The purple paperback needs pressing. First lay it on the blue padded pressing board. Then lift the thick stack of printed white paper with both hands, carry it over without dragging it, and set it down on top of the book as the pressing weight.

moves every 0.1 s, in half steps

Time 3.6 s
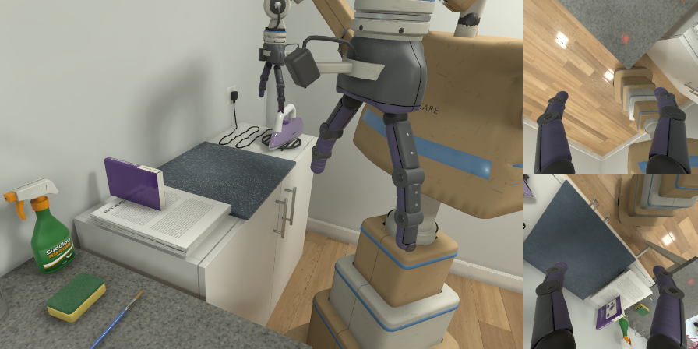C527 R507560478500600500536500407126t500426646i500574647e534480526 L525544321500600500464500593126t500575646i500426647e579479334

R503498500 L504498501
R503502500 L504502501
R503512500e508502491 L503514500e500512503
R503526500e513512488 L504530498e503524505
R504538498e512524489 L506542500e505534504
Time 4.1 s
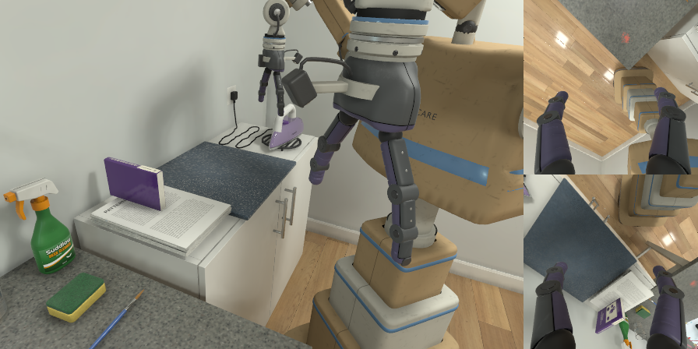C527 R507565478500600500536500407126t500426646i500574647e536481525 L524549321500600500464500593126t500575646i500426647e579482334

R504546498e505530491 L503548500e504538495
R503546500e502532491 L503548500e501540493
R501538498e501532493 L503540500e500538497
R503536500e501534493 L506538500e498540499
R503536500e502534494 L504536498e497540500
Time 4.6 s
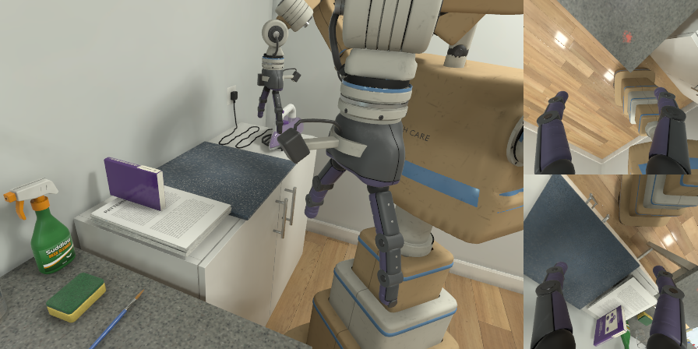C527 R507577478500600500536500407126t500426646i500574647e537490524 L525562321500600500464500593126t500575646i500426647e581492332

R503536500e501536493 L503536500e496542502
R503538500e501536493 L503538500e496542502
R503538500e501536493 L504538501e497540500
R503538500e501536493 L504538501e497542500
R503536500e502534494 L503536500e496540502
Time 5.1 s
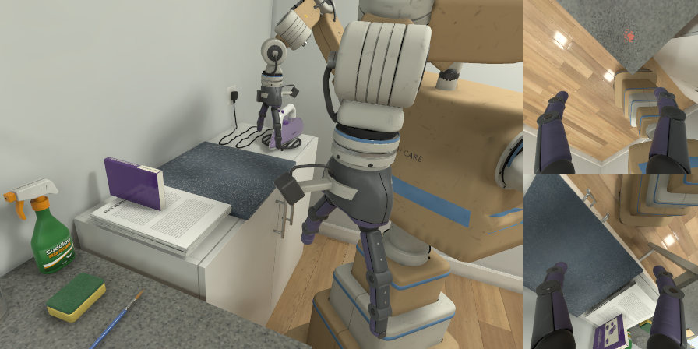C527 R507588478500600500536500407126t500426646i500574647e539500523 L524573321500600500464500593126t500575646i500426647e581502332

R503530500e505532494 L503532500e496538505
R503518500e509524492 L504520501e498530509
R503504500
hold
L503498500
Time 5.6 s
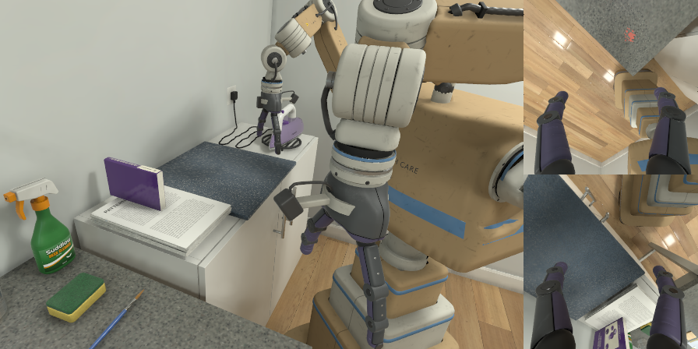C527 R507592478500600500536500407126t500426646i500574647e541505522 L525576321500600500464500593126t500575646i500426647e582508333

hold
hold
hold
Re508490488
Re517482480
R501496498499498502500t500509500i500491500
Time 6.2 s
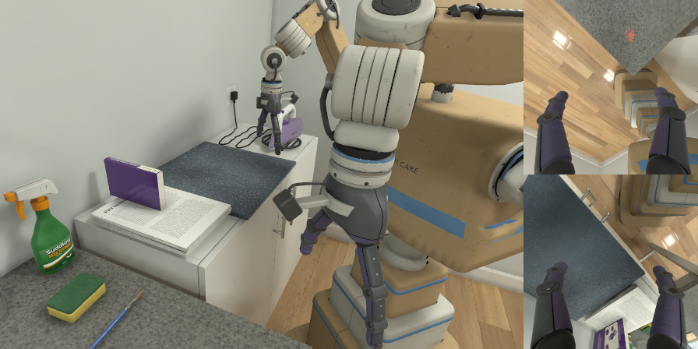C527 R507592478500600500536500407126t500426646i500574647e543503521 L525577321500600500464500593126t500575646i500426647e582508333

R496492499492496506500t500512500i500488500
R486488498484494513500t500511500i500489500
R476482498475488520500t500508499i500490499e503542568
R467478496468484525500t500506500i500489500e504560585
R460478495464484530500t500505500i500489500e509568582
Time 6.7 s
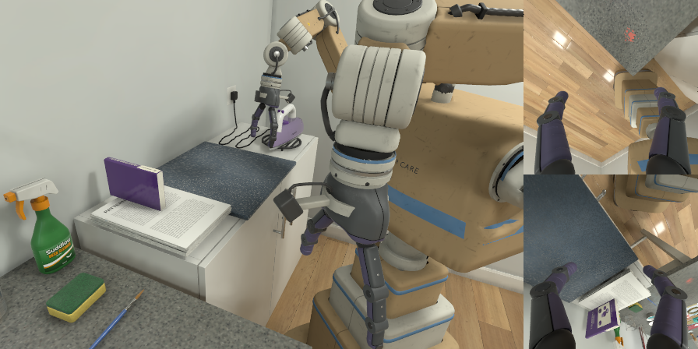C527 R501588477487597481545489412098t500441646i500556647e546511535 L525577321500600500464500593126t500575646i500426647e582508333

R458478493463482531500t500506500i500488500e510578577
R455478491463482531500t500507500i500489500e503592574
R452482488463482531500t500508500i500489500
R451484487463482531500t500508500i500488500
R446486483463482531500t500508500i500495500
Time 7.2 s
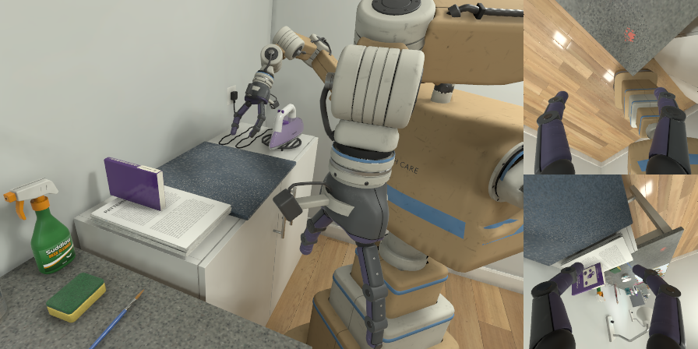C527 R487583474468577445565476428071t500452646i500539647e546538553 L525577321500600500464500593126t500575646i500426647e581508333

R440490478463480531500t500508500i500495500
R434496473464478530500t500508500i500496500
R425504462467476530500i500499500e447618473
R419514460473476529500t500506499i500489498e458570466
R413514454478472532500t500502500i500498500e439556448
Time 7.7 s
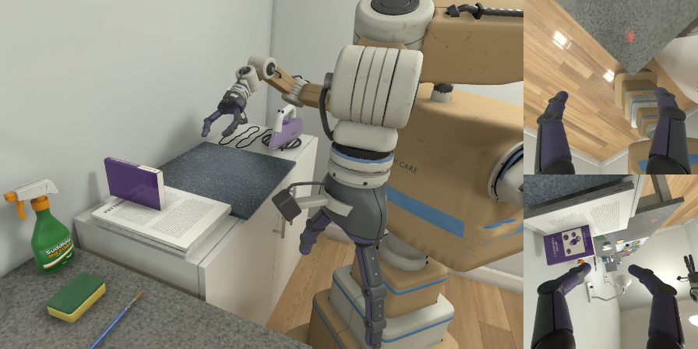C527 R467583465467546417585477453053t500463646i500533647e533572551 L524577321500600500464500593126t500575646i500426647e582508333

R409520449488470532500t500506499i500491498
R414524447501472530500t500502500i500503500
R422526447511472530500
R432522453520472532500i500505501
R444516460527474533500
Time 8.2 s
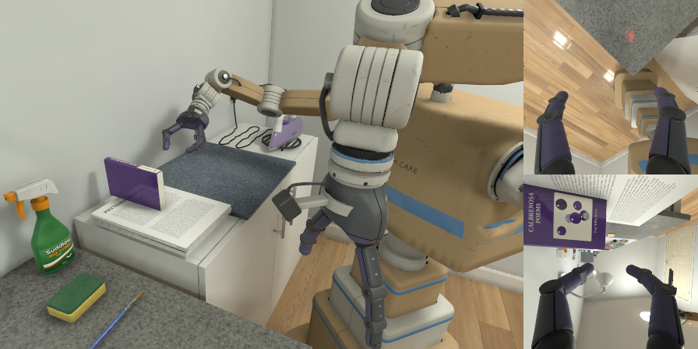C527 R444590450483540410598503483049t500466646i500532646e509572526 L524577321500600500464500593126t500575646i500426647e582508333

R455510470532478533500e452408412
R464506477537480534500e468408417
R471502488537482534500
R475500489538482532500
R481498489539484531500
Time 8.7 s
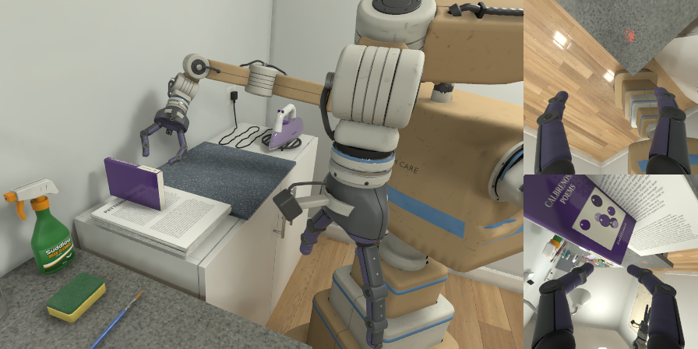C527 R434593444486562423593534511050t500466646i500533646e501551503 L525577321500600500464500593126t500575646i500426647e582507333

R485494490539484531500 L504498498
R488494492539482531500
R491496492538484530500
R494496492538482530500
R497496492538482530500
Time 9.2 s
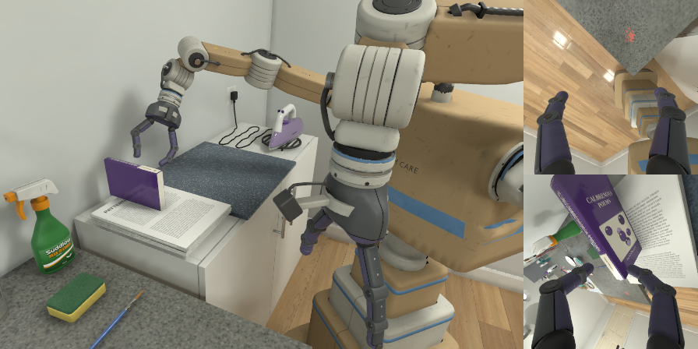C527 R430593442477581446576550542050t500466646i500533646e502541490 L525576321500600500464500593126t500575646i500426647e582507333

R497494492539482531500
R497492492539484531500
R499494492538484532500
R499494492538484532500
R498492493538484530500
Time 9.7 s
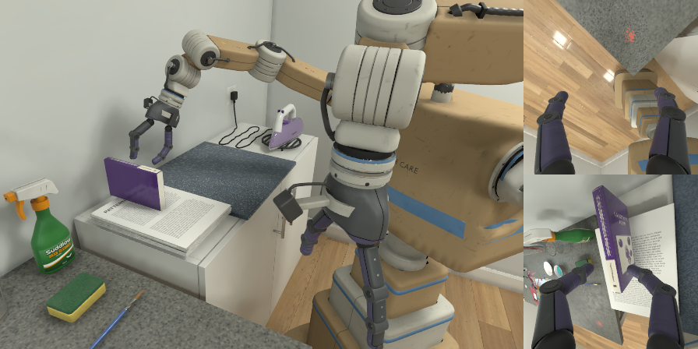C527 R427592440459587472552548571050t500466646i500533646e504535488 L525576321500600500464500593126t500575646i500426647e582507333

R498492493539484531500
R498494493538484532500
R498494493538484532500
R498494496537486531500
R498494496532488527500
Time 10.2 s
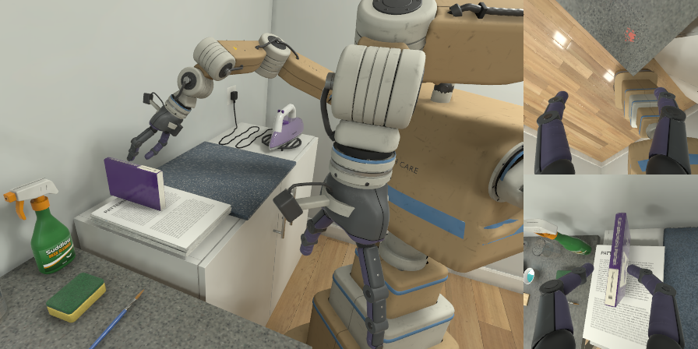C527 R425591439437577494528530591050t500466646i500533646e506531483 L525577321500600500464500593126t500575646i500426647e582507333

R500494497523492519500
R503496500514496512500
hold
L503498503
hold
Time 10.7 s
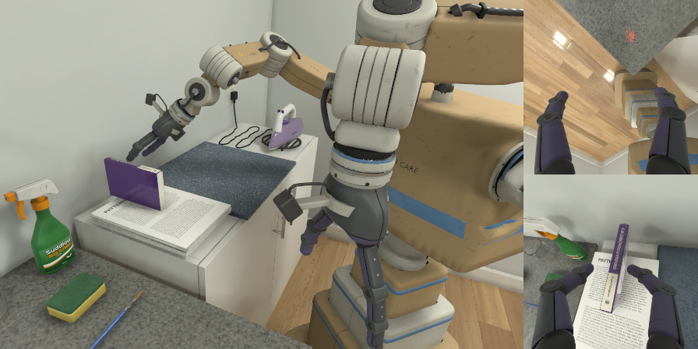C527 R424590439429571500521521595050t500466646i500533647e506530481 L525577321500600500464500593126t500575646i500426647e582507333

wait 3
R504496501
hold
R503496503
hold
hold
R500506503t500503500i500497500
R496516505i500495499
R492528506t500511498i500482496
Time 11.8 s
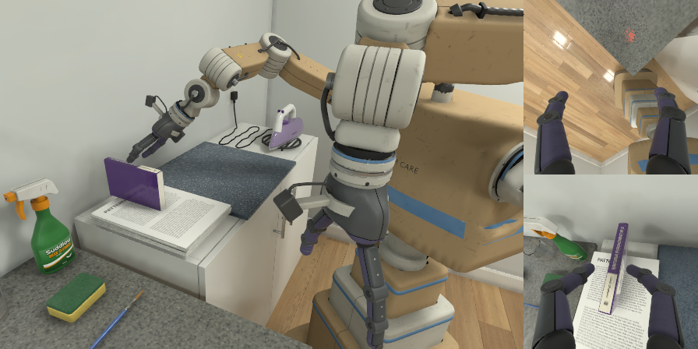C527 R424592439429571500522521595045t500468646i500531646e506531481 L525576321500600500464500593126t500575646i500426647e582507333

R489534507t500503500i500495500
R486538507499498502500t500512497i500484496
R486538507t500502501i500499502
R492530506t500502501i500499502
R496520505t500498502i500502502
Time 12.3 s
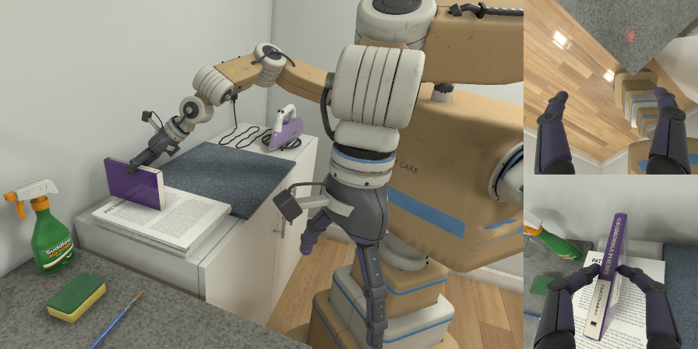C527 R420602441429571500521521595025t500477645i500519646e503538481 L525576321500600500464500593126t500575646i500426647e582507333

R497510503t500511497i500483494
Rt500523491i500467484
Rt500527487i500463478
Ri500466480
Rt500526487i500465479
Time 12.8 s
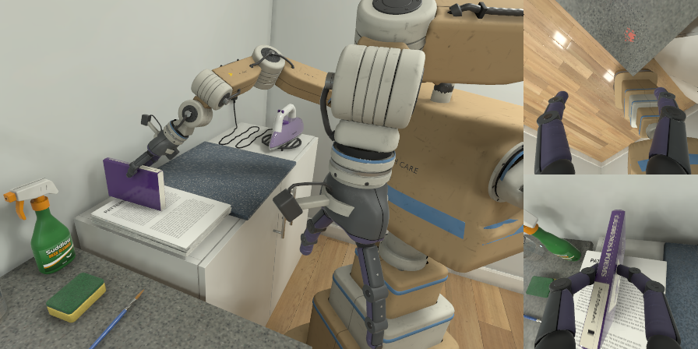C527 R419604441429571499521521595016t500481644i500514645e503539482 L525576321500600500464500593126t500575646i500426647e582507333

Rt500525488
Ri500464479
R504492501
R504478501
R503464500
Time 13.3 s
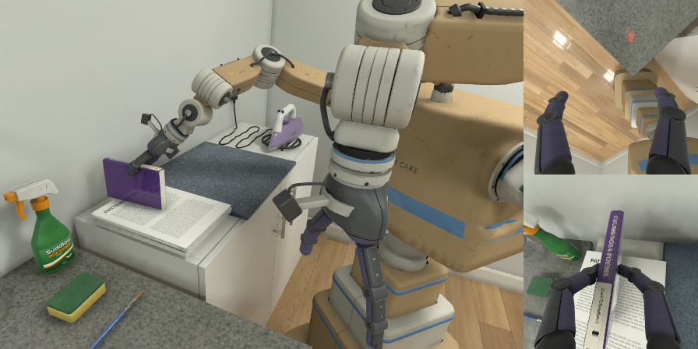C527 R419602441429571499521521595016t500482644i500515645e503538482 L524577321500600500464500593126t500575646i500426647e582507333

R503456500
R504458501
R504472501
R503488500
R503494500
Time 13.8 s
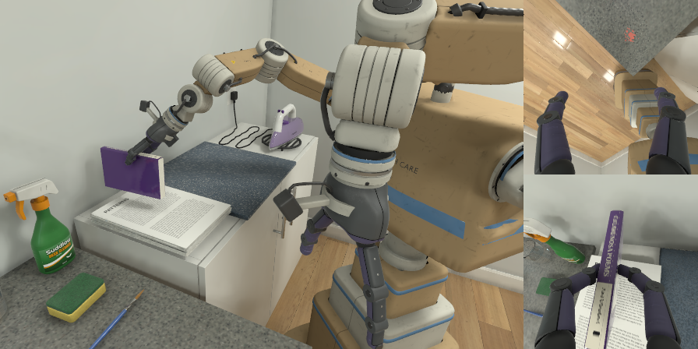C527 R419595441429571499521522595016t500482644i500515645e504534481 L525576321500600500464500593126t500575646i500426647e582507333

Ri500463477
hold
hold
R515496510497494500500
R527496523496488499500
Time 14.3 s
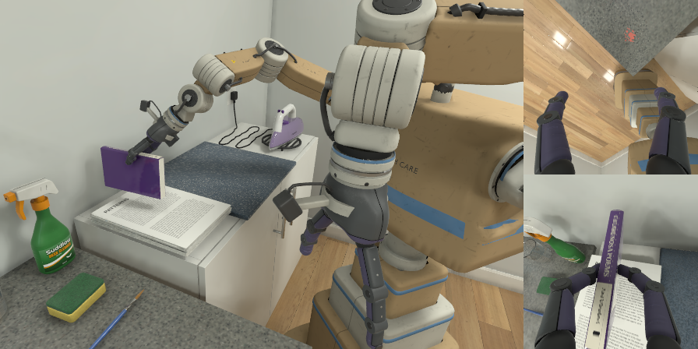C527 R420595441429571498519522596016t500482644i500515645e504534484 L524577321500600500464500593126t500575646i500426647e582507333

R544496540491480498500
R561498555487470500500
R568496558484466500500
R570496557484466497500
R571498555485466495500
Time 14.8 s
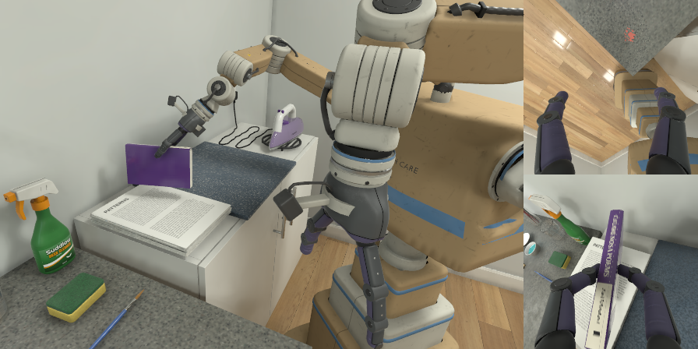C527 R436595454433569472494533594016t500482644i500515645e511535520 L525576321500600500464500593126t500575646i500426647e582507333

R568496553484466497500
R568496556484464497500
R567498557486464498500
R567498554486466498500
R568500553484466497500
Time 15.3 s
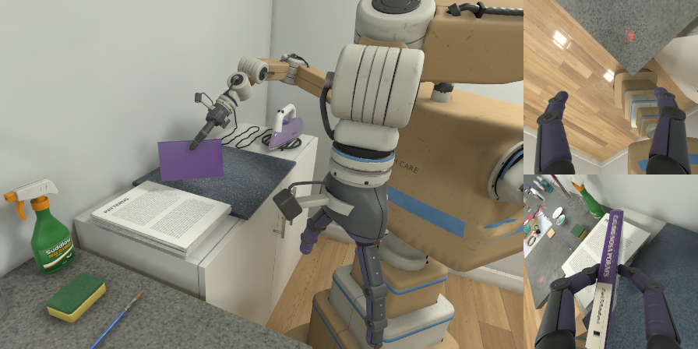C527 R454595469448564444466545583016t500483644i500515645e529551548 L525576321500600500464500593126t500575646i500426647e582508333

R565510550487470497500
R562522550488472498500
R558538547491476498500t500523489i500462476
R553550543491482498500
R542548534493486499500
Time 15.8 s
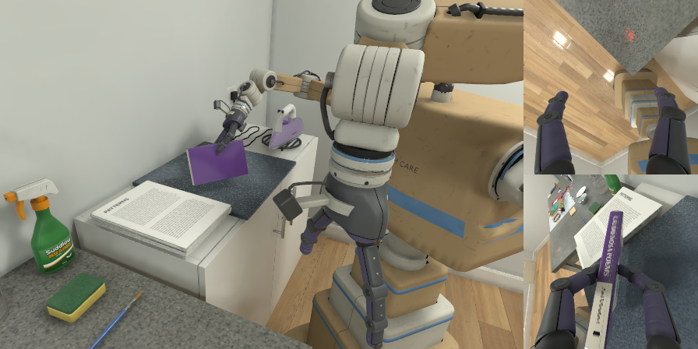C527 R470604481464558427450553568016t500482644i500515645e546567558 L525576321500600500464500593126t500575646i500426647e582508333

R532542524496490499500
R519532511498494499500
R509518505t500518493i500470484
R503502505504498498500t500506498i500489496
R502492510510498495500t500499500i500501500
